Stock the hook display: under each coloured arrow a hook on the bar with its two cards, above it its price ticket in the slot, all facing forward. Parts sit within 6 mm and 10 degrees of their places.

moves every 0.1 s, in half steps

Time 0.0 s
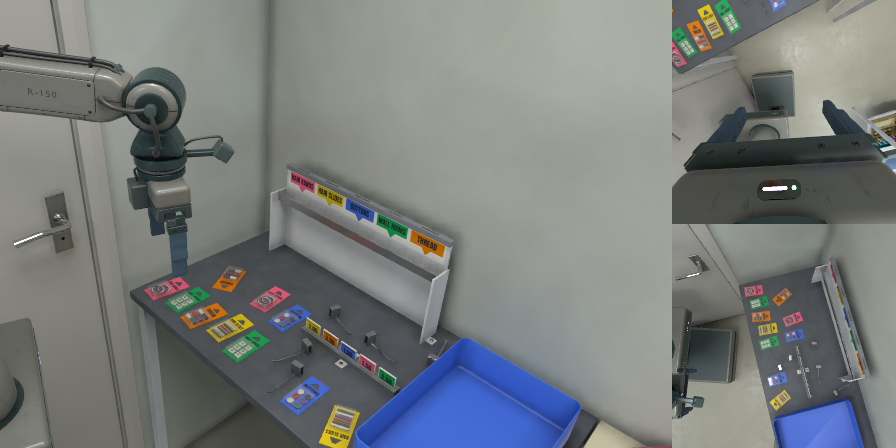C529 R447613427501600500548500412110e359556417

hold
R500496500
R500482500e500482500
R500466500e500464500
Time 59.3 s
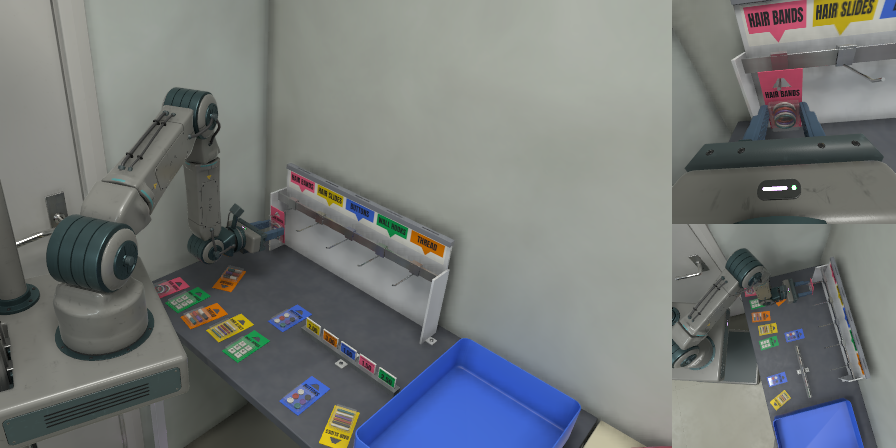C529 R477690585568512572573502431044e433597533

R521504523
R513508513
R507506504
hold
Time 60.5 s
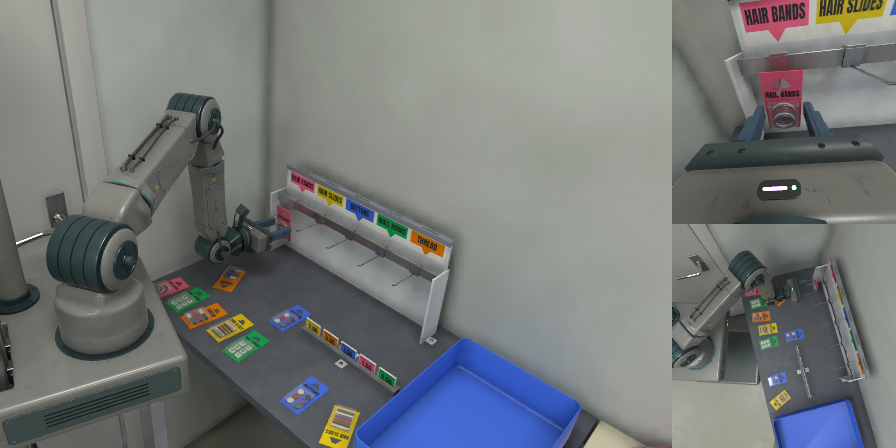C529 R479691588568510573573502431055e434599533

R459500460486494508500
R448504451471490520500
R437510446456484536500
R428516445446482548500
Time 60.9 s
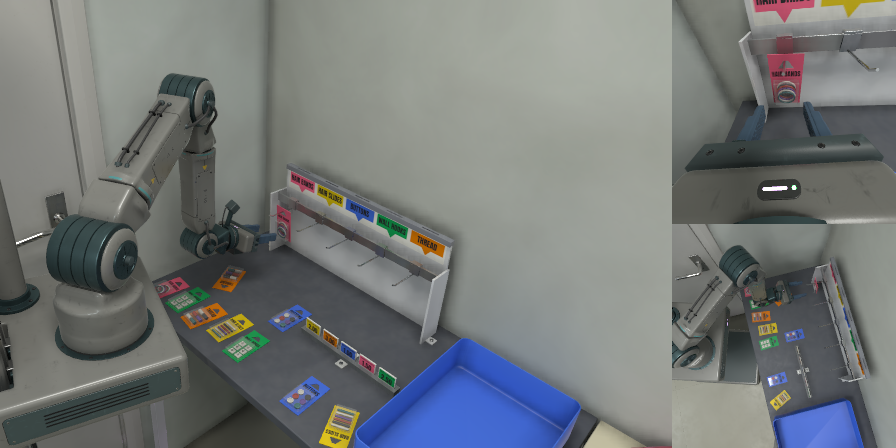C529 R468693578559534573578499437055e432585528

R416520442441486555500
R403520441439490558500
R393518441440496561500
R386518444441504560500
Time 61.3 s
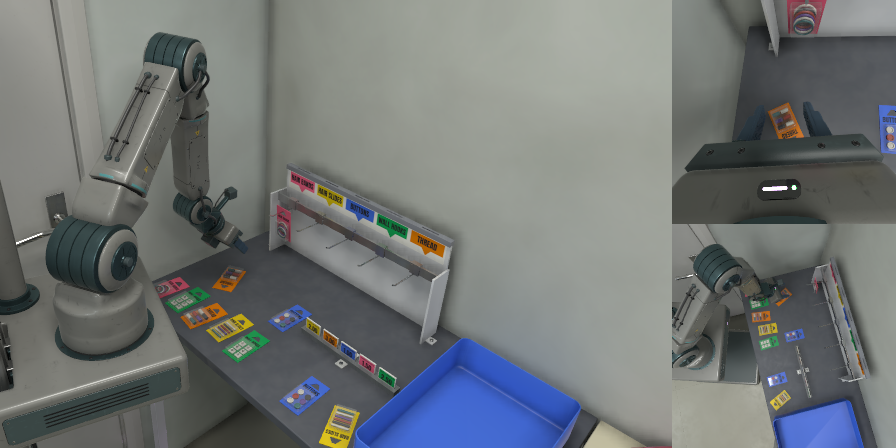C529 R448697565529581550581507442055e431564513

R381516448443510556500
R376514452445514550500
R380512457446516544500e394514525
R387514461448516538500e421530531
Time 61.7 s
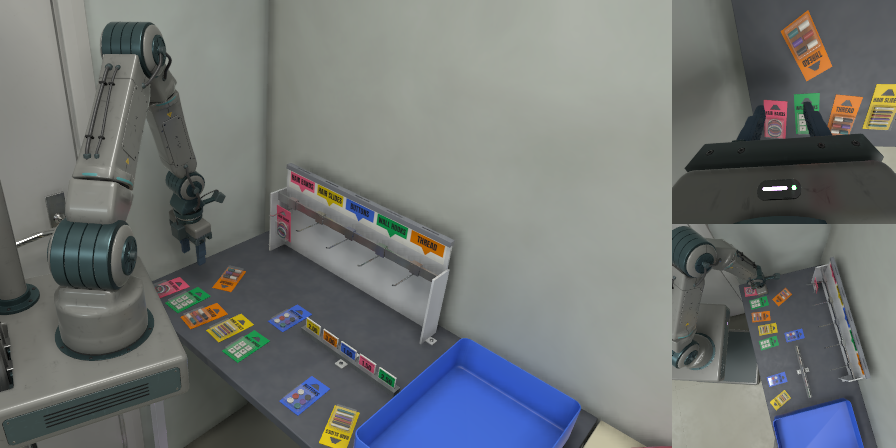C529 R422700554497599511572510432055e411562514

R414530467452512531500e457548541
R438544478460510526500e488564552
R465548487470506521500e509564549
R486542496483502515500e519554538
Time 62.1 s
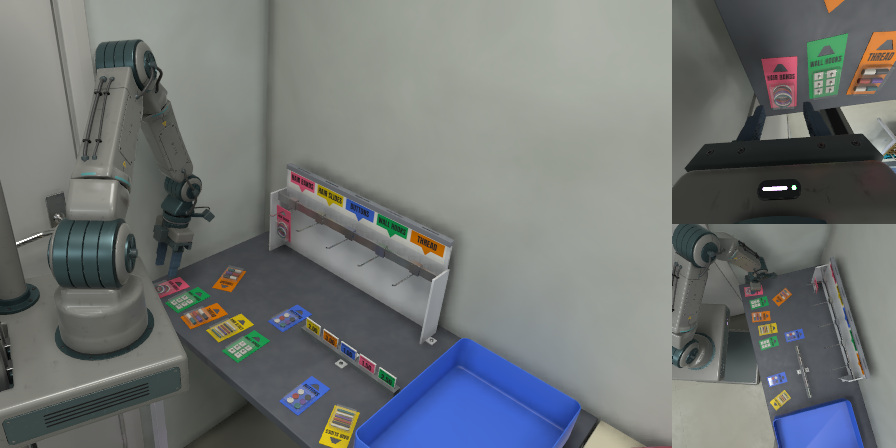C529 R408708549478596481566501425055e406573523

R496526500492502509500
hold
R500500500
hold
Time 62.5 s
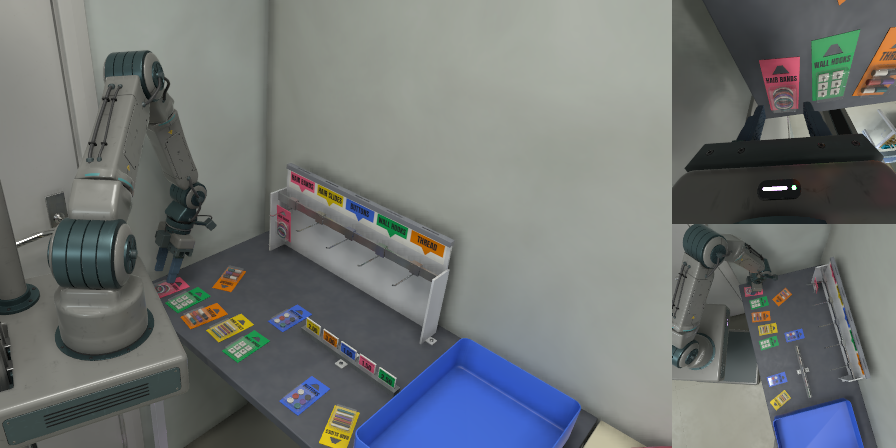C529 R407712548474594478566501425055e408577526

hold
R502510501
R500520500
R500528500
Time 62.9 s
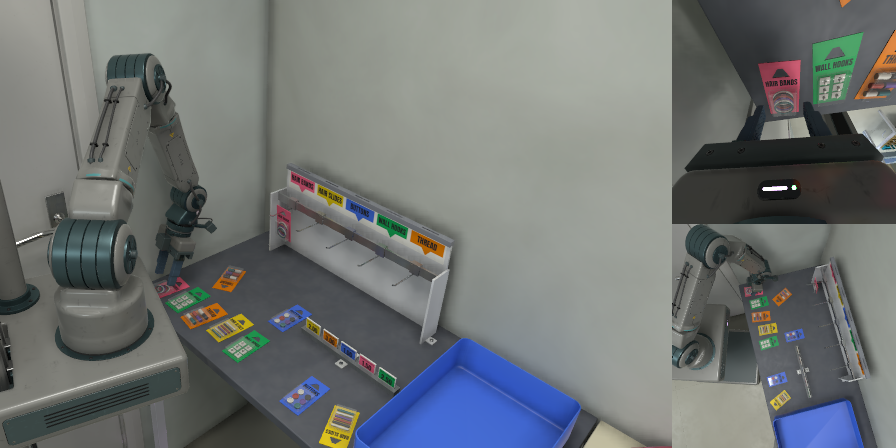C529 R407715549474594478566501424055e408579527

R500530500
R500528500501500498500
R500524500501500498497
R500514500
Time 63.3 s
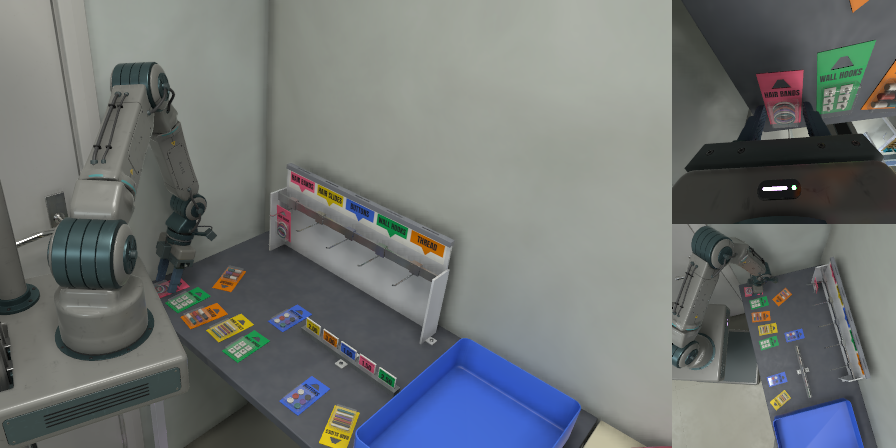C529 R407720549474594479566501425052e409584530

R500504500
R500500500502502501497
hold
R501498498500500500497
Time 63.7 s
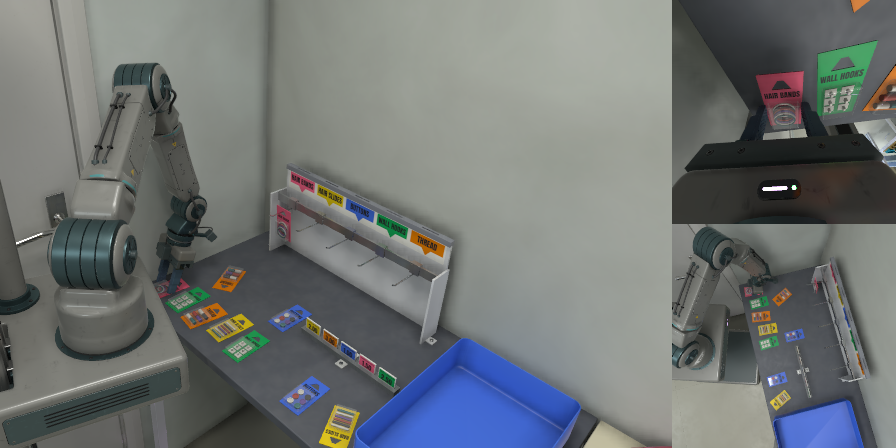C529 R407721549474594479565501424046e410584530

R500498500
R500500500500500500497
hold
hold
R500498500
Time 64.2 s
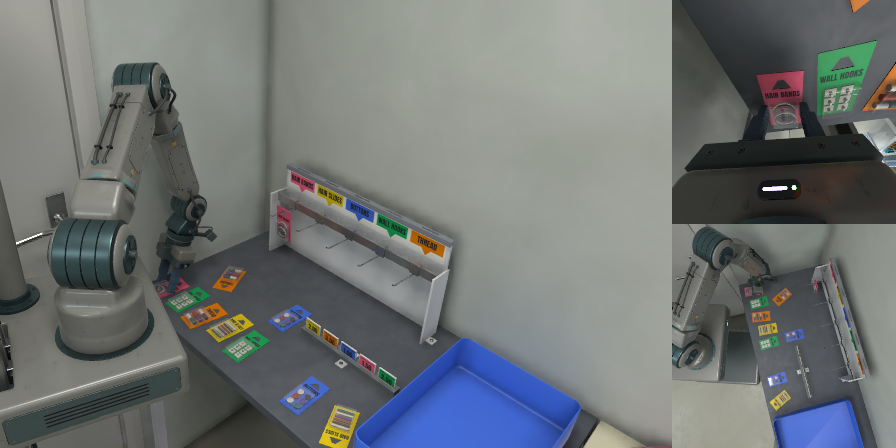C529 R407720549474594479565501424044e410584530

R500482500
R504464500501500498500
R519454503509500494500
R539452506517498487500
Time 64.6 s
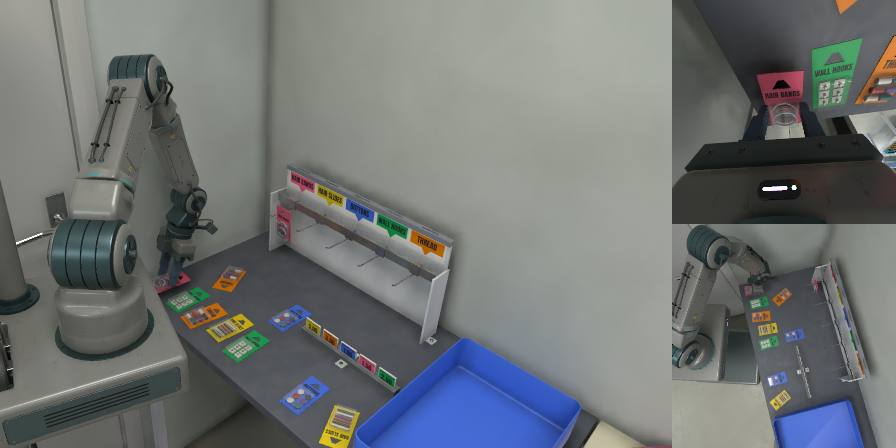C529 R409714549476595482565502424044e409578526

R571456515532498475500
R598462522544498464500
R610464528552496455500
R613462531555494450500
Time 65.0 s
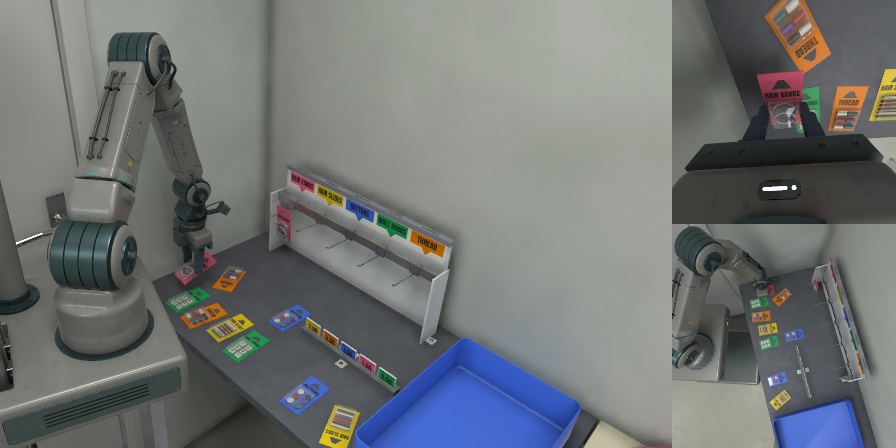C529 R428705554500599512568509427044e416565517

R614458537555496443500
R611454542557496439500
R596452547557498437500e537528516
R585454552555502436500
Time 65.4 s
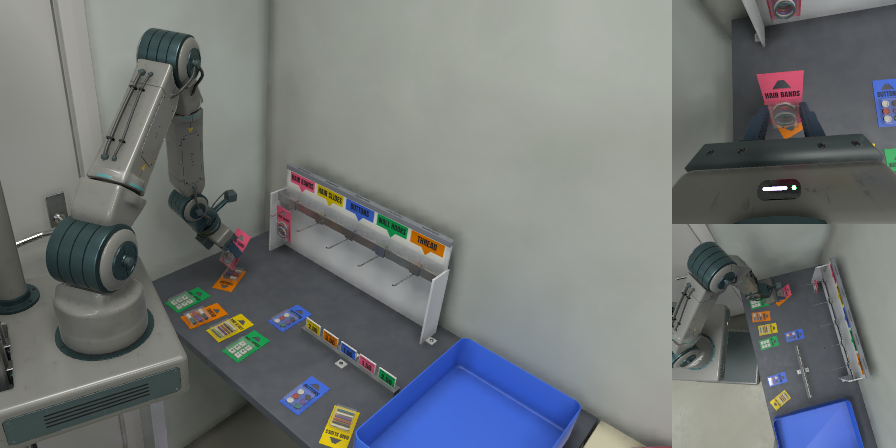C529 R452695563540576551573507432044e429565514

R575460557550504440500
R565468558543504447500
R550480548531502463500
R535492534518502479500
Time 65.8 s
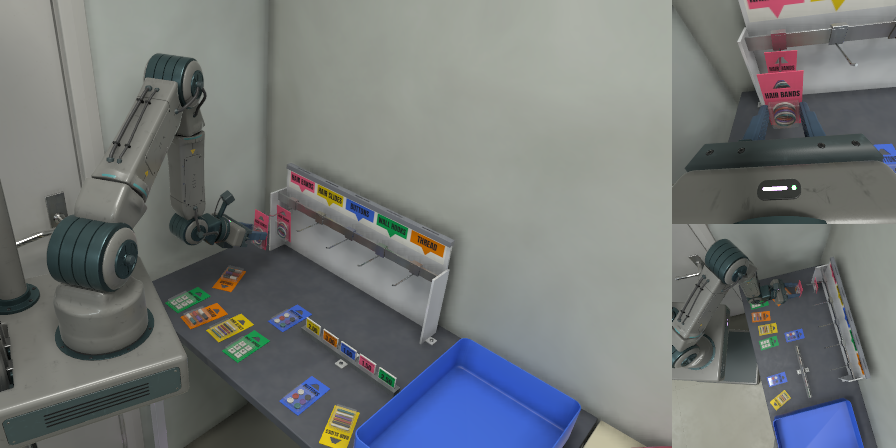C529 R466688574563538568573501432044e428579525

R517500518
R506502506502500497500
hold
hold
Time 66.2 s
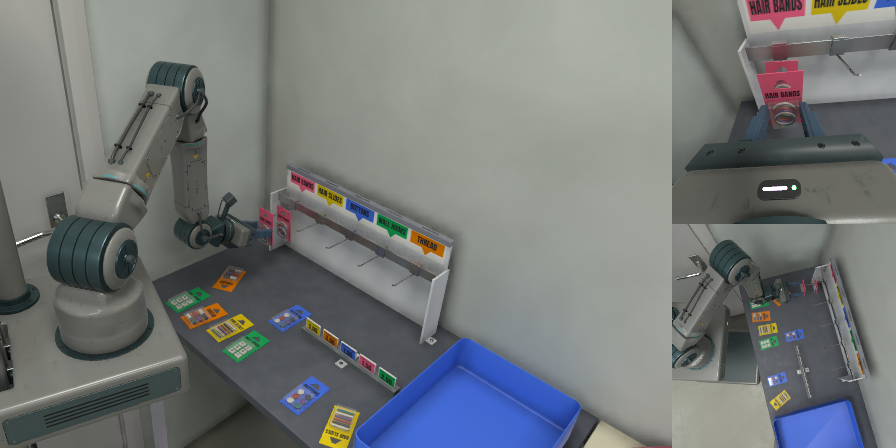C529 R469688576565532569573500432044e428582527

R506502509503500499500
R515504517
R521508523504500498500
R521510523507500497500
